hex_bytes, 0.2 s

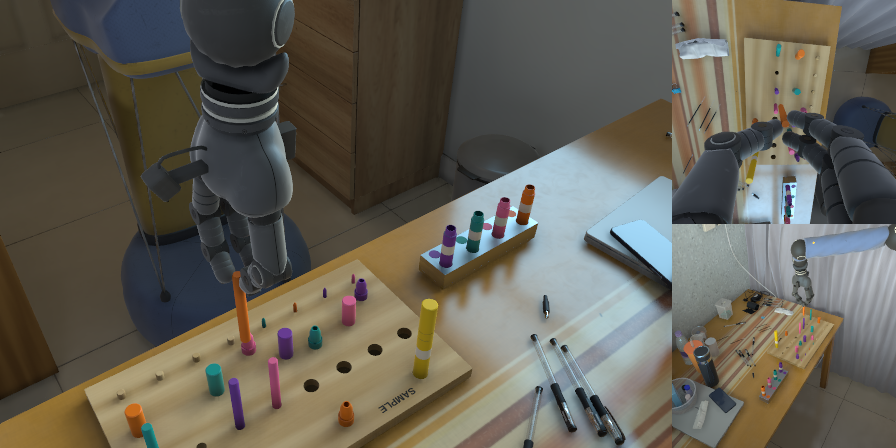R -87 436 458, -7 100 5, -57 -8 82, 1, tips 0 -13 177, 15 13 178, -15 9 177. Base. Camera 686, 0 64 77, 100 0 0

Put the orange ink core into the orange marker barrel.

5B1853789800800800FFF800800800800800800800800800800800800
